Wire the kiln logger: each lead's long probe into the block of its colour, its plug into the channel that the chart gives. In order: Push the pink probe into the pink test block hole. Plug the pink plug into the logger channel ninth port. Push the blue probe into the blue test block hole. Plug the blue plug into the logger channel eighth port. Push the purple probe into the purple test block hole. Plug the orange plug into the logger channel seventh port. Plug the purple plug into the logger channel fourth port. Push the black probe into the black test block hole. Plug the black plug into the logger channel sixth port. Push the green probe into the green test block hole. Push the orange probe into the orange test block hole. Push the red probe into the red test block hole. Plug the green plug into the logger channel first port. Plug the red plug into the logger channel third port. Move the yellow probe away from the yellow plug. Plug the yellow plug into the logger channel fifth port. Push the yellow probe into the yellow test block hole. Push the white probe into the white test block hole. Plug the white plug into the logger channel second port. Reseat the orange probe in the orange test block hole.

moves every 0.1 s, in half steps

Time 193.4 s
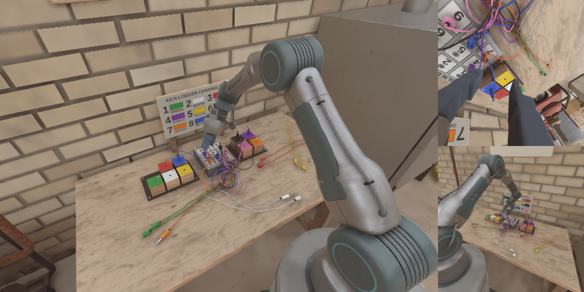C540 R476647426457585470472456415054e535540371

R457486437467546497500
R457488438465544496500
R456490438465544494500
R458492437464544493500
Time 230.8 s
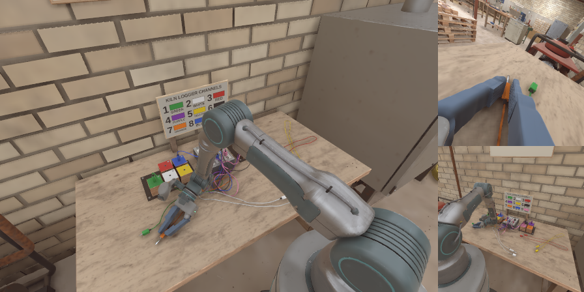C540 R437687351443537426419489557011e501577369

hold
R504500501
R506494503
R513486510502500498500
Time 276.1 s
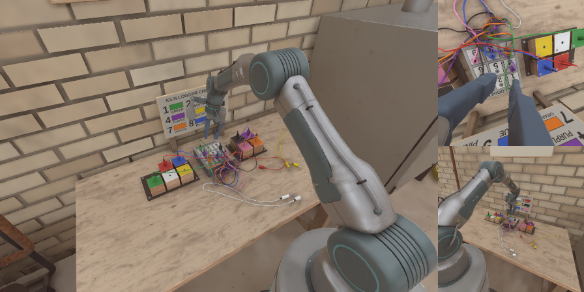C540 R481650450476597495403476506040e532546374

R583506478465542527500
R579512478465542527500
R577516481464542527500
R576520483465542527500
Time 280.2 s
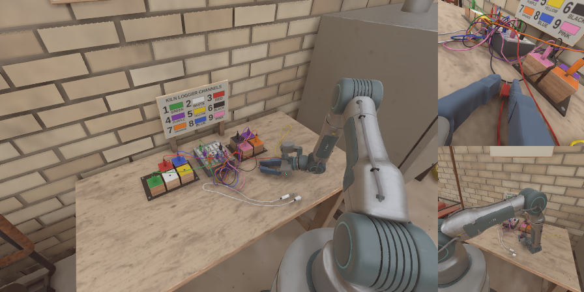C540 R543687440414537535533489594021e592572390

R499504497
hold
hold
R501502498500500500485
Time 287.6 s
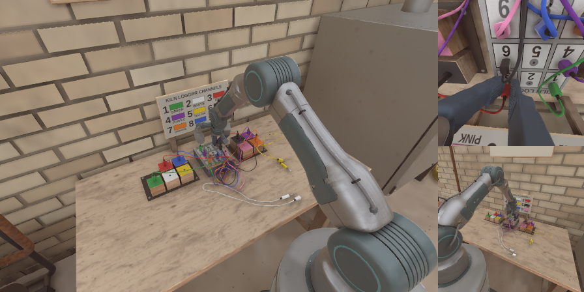C540 R487673466488592538402496478012e527552376

R503508495476500497500
R502512490470500495500
R503514486474498496500
R505518487482498496500
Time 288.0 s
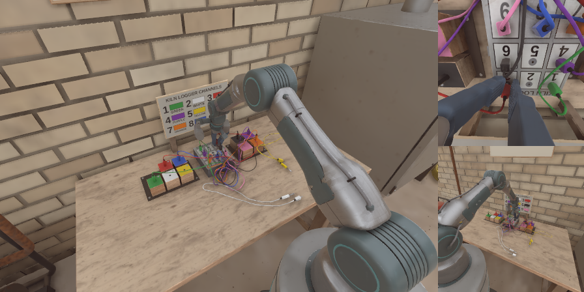C540 R487673466490597523402495479013e527558379

R505528487490500498500
R505532487
R505532487
R505526489
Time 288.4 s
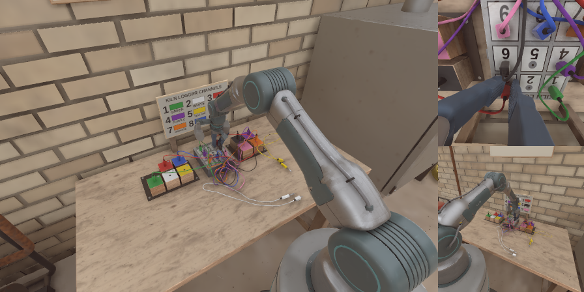C540 R487675465491597521402495478012e527560380

hold
hold
R504514493
R501502496494500499510
R501500496496500499506
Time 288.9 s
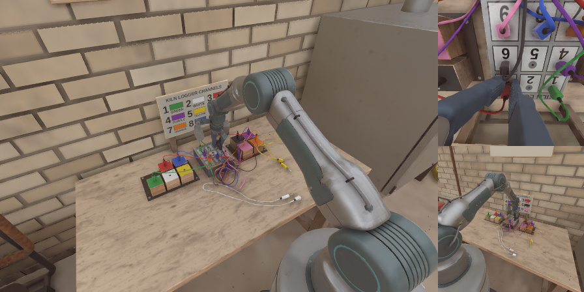C540 R487675465491598520402496478012e527560380

hold
R501500496498500502500
hold
R501492496
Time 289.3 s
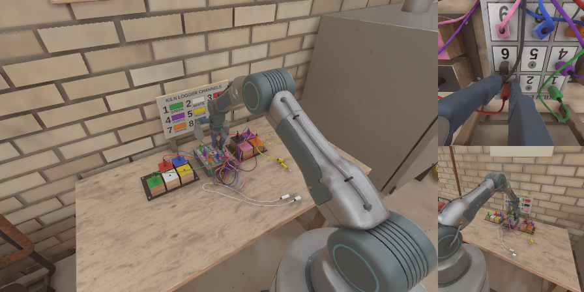C540 R487675465491598519402495479019e527560380

R501484494
R500464492
R498446489
R504424484
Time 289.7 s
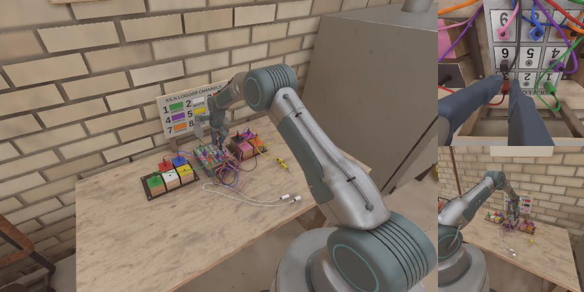C540 R486669464491598519402495479019e528556378

R516412475
R539408456
R558414435500498500514
R572422420
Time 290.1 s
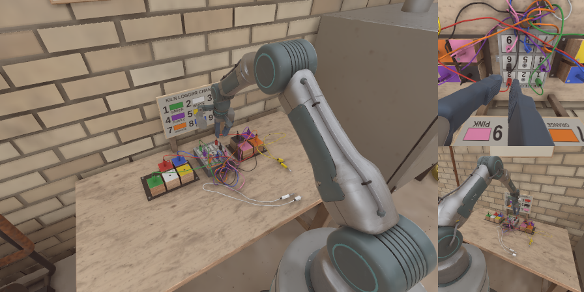C540 R493652456491598519403495478019e534539369

R577430416500500500500
R583440413
R580450414500500500500
R572462421
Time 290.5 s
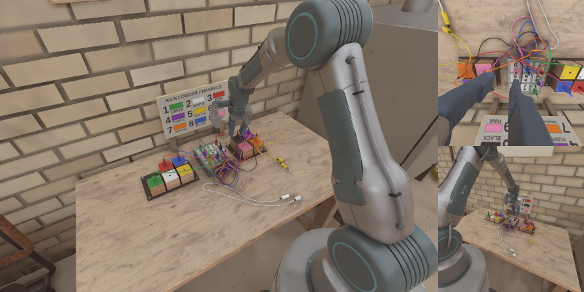C540 R509639439490597520403494478033e545520353

R562476430499502498500
R547494450
R531508466497502497500
R516512483
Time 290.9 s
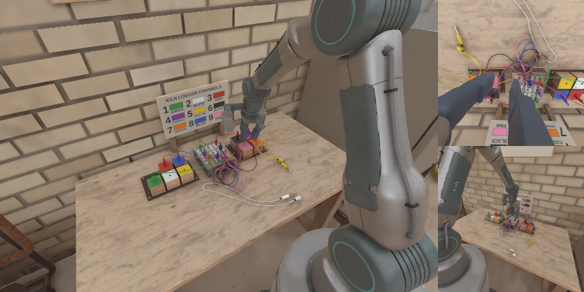C540 R519637428491598520402495479033e550514345

R506508491
R503502495498500500500
R501498496
hold
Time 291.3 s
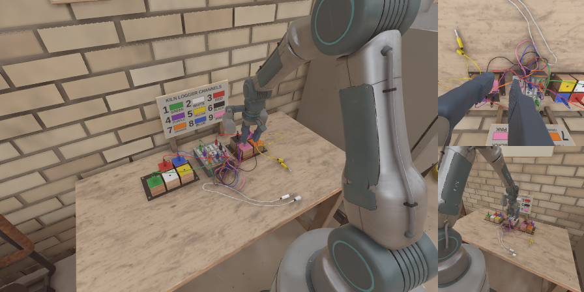C540 R520638427491598518402495479033e550514346

hold
hold
R500494498500500500509
R502492498
R506490499500502502500
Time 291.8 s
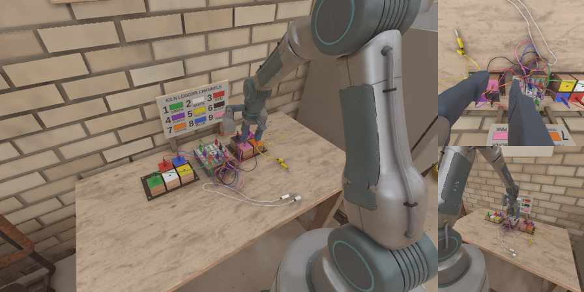C540 R520638427491598518402495479042e550514346

R510490500499506504500
R512494501496512507500
R512498500494516509500
R512500500492518511500
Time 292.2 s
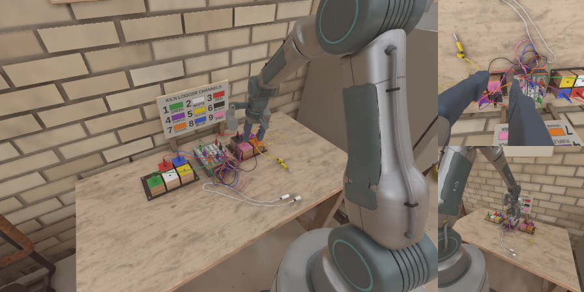C540 R523637428488598516401490487042e552514346

R512500500492520513500
R512502499490522515500
R514504499489524515500
R516506501487526515500
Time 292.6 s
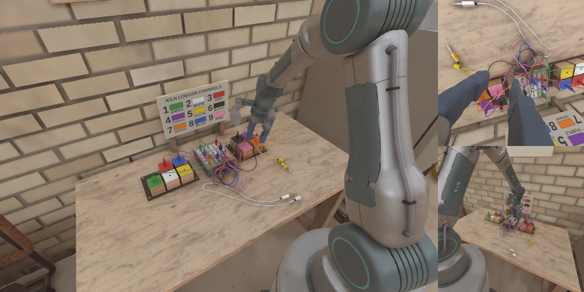C540 R525638428481597512402480503042e555515348

R518508502488528518500
R520508501487530521500
R524510500484532523500
R527514503483536524500
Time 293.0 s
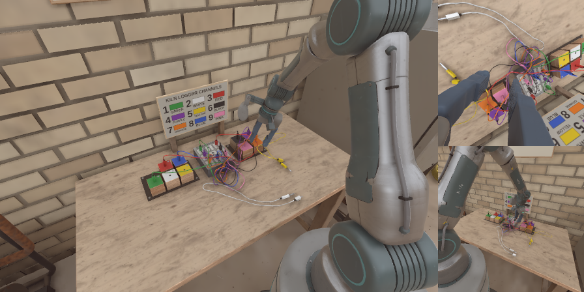C540 R529640429469595508409468526042e560517352

R527516505481538528500
R528516505480540529500
R529518506480542531500
R530518506482544532500
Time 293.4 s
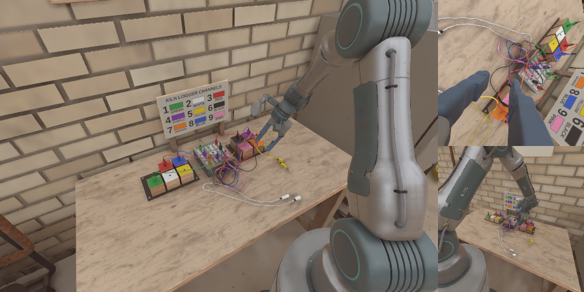C540 R535644431451587506429457555042e567521359

R531518506482544534500
R530520507482544536500
R530520508484544535500
R531520511484544534500
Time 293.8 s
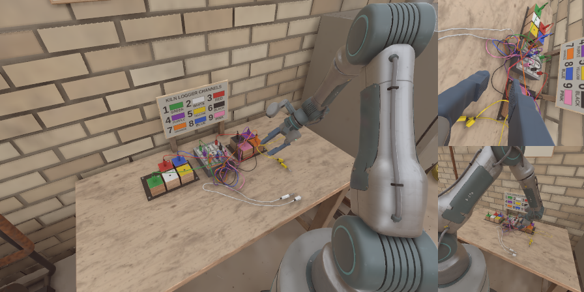C540 R542649433434574514463452579042e577526365

R532520509485544534500
R533522509484546534500
R535524511484546533500
R537526511488548533500
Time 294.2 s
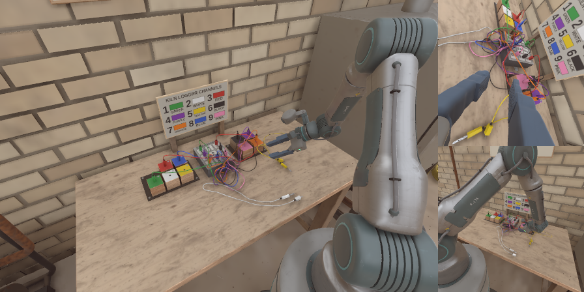C540 R549654436425559529502457590042e586533370

R538526511488548532500
R540526510490550530500
R541528514490550529500
R543534514491550527500
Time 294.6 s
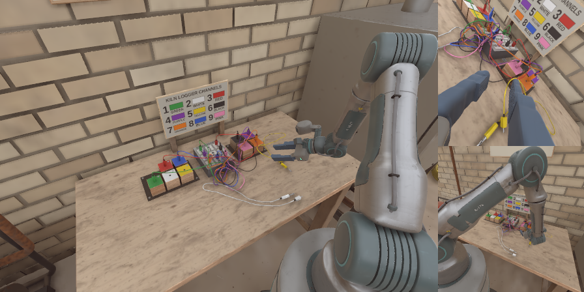C540 R556659438427547549537468587042e594541374

R545538513492552525500
R546538514493552523500
R544538513494550519500
R539536509496544513500
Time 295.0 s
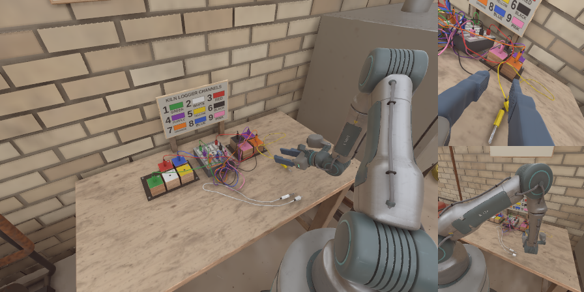C540 R567668442443538573574484566042e598550379

R534534508495538510500
R526532505496526506500
R517528503498514502500
R510518499
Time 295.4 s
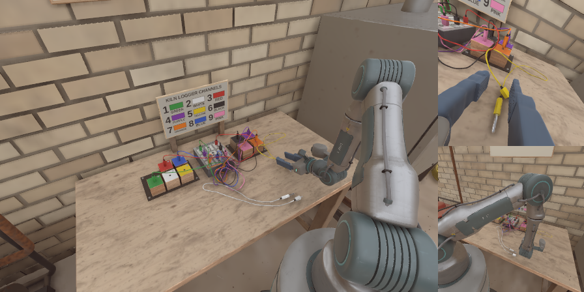C540 R573676444457537582586489550042e598557382

R503508497
R499500498
R497498499
hold
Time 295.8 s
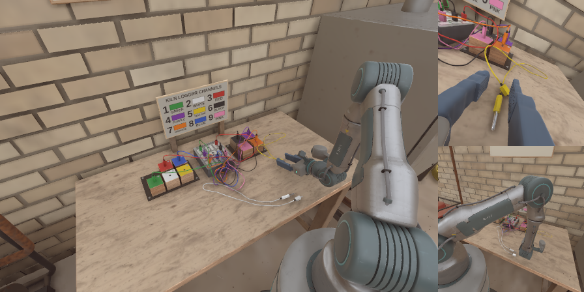C540 R573677444457537582586489550042e598558383

hold
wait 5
R499504496500498500479
R499512496500494500500
R501524496500492500500
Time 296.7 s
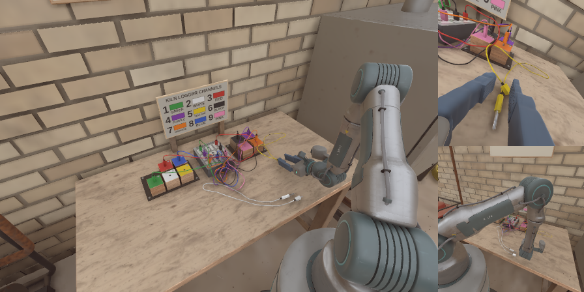C540 R573679444456537582585489551020e599560383

R501532496500494500500
R501534496500496500500
R499528496
R499518496
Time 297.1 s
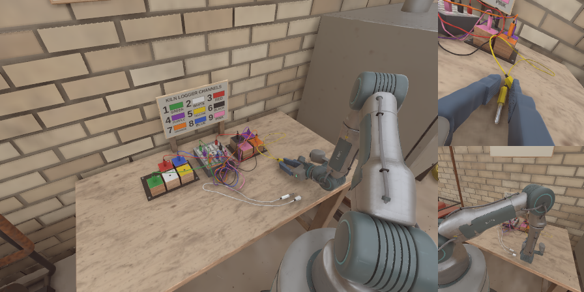C540 R573686443453537580583489554021e601567386

R499508498500500500495
R499504498
R499504498
hold
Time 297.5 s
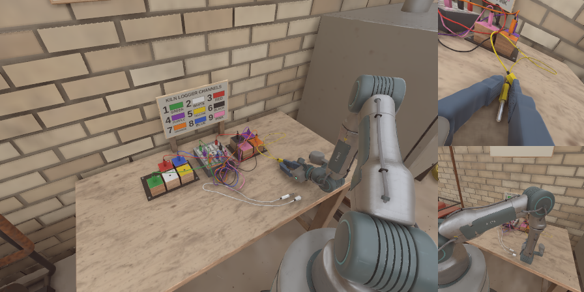C540 R573687443453537580583489554015e602569386

hold
R499500498500500500485
hold
hold
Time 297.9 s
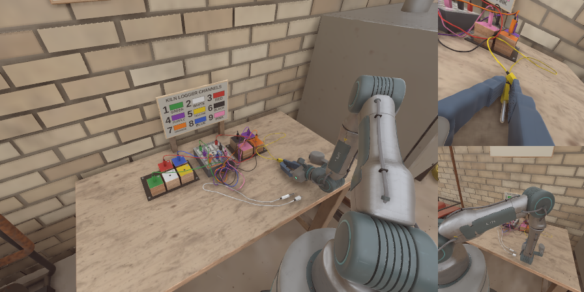C540 R573687443452537580583490555012e602569386

R499502496500502498500
R499502496
hold
hold
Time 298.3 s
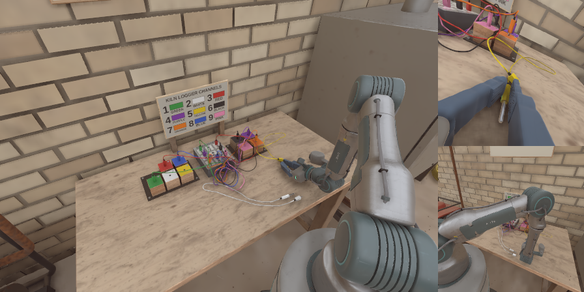C540 R573687444453537580584489554010e601569386

R500498492
R505494486500496500500
R511488479500492500500
R519484475500486500500
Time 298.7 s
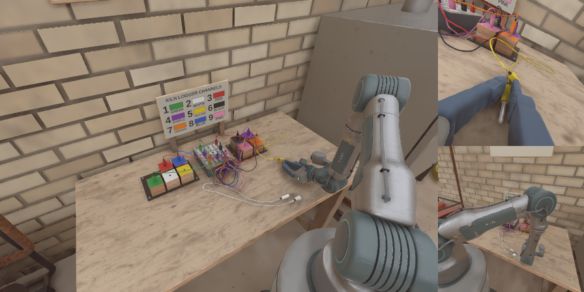C540 R574687442451537579582489556010e604568385

R521484473500478500500
R522486475500472500500
R523488476500466500500
R522490480500462500500
